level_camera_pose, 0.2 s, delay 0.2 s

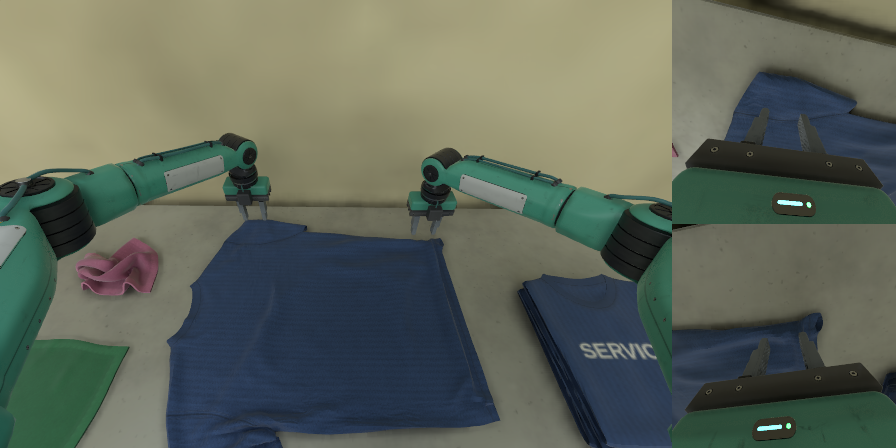R 243 608 566, 1 100 0, 100 -1 1, 44. L -230 594 607, 1 100 -1, 100 -1 0, 43. Base. Head 0 46. Camera 1474, 0 72 69, 100 0 0
R561652391501600500600499501044 L443649402501600499600499500043 B500500500 E500500

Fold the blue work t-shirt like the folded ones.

R561656392501600500600499501044 L443653409501600500600499500044
